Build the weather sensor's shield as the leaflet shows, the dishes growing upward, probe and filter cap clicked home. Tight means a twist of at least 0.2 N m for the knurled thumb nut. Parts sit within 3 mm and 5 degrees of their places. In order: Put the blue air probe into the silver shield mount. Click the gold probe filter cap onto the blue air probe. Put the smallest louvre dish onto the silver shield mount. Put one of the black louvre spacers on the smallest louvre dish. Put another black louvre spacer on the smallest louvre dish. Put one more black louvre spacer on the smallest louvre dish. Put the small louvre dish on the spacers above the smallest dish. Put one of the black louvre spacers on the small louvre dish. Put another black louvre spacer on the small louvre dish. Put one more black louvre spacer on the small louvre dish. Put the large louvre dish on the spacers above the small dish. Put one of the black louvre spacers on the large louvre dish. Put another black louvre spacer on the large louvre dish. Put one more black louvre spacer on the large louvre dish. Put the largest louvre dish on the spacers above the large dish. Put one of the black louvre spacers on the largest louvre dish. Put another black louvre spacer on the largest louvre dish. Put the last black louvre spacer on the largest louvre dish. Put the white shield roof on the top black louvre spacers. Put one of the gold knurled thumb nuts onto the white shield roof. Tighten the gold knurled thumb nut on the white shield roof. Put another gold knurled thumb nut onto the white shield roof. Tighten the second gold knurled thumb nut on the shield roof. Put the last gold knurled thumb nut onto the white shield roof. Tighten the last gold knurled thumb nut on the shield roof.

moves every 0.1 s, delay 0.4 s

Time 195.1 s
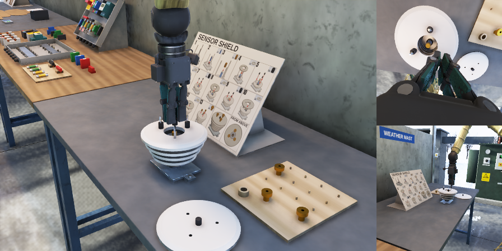C526 R490595463503600495551494414007e493434404

R499506501
R499509501
R499512500501500500500
R500513499503500501500e507509501
R500512499504500502500
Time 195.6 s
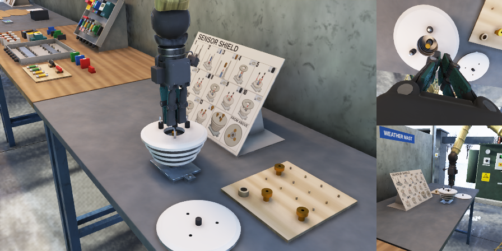C526 R490597463503600495551494414007e493435406

R500509499503500502500
R500506499502500501500
R500503500
R499501500
hold
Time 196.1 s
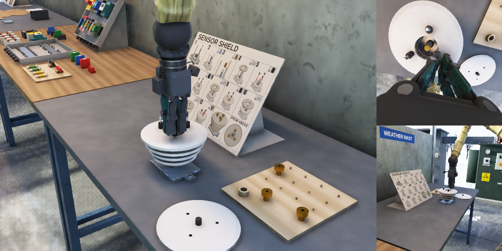C526 R491604463501600499551499414007e496440406

hold
R500500500
hold
R499500500500500500510
hold
hold
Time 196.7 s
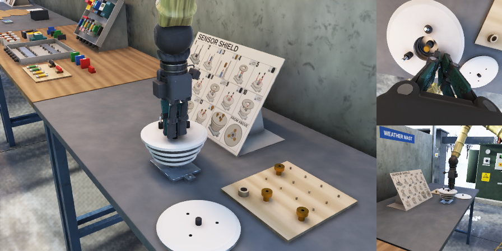C526 R491605463500600500551500414007e497440407

hold
R500499500
R500494500
R500487500
R500477498500498500500
R501470494500495500509e501487467
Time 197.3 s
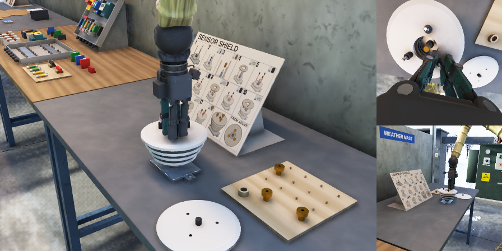C526 R491605463500600500551500414017e497440407

R503474486500489500500e505491460
R505483478500482500500e508497459
R507495473500477500500e511504461
R508504469499473500500e513510463
R508512467499472500500e513513466
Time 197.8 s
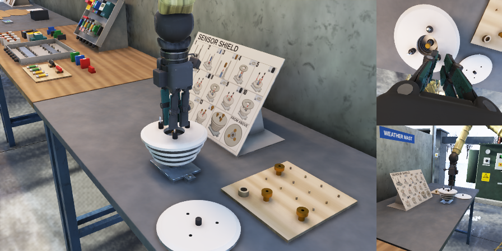C526 R491594461500600500556500417020e497435393

R508515466500472500500e512514469
R508518466500471500500e512515472
R509518467500471499500e510514474
R509519466499471499500e508514475
R508519466499472500500e507513477
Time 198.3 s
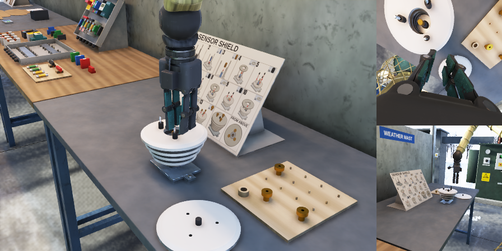C526 R496595445500600500587500451026e504440373

R508519466500472500500e506511479
R508520467500471499500e505510482
R508523468499473499500e506512486
R507525471499476500500
R505524480500482500500
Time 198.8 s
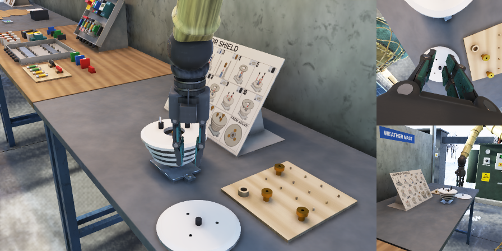C526 R501605426500600500600500503026e509448359

R503521488500489499500
R501513495
R500506498499499500500
R499502500e502504498
R499500500500500500500e501503497
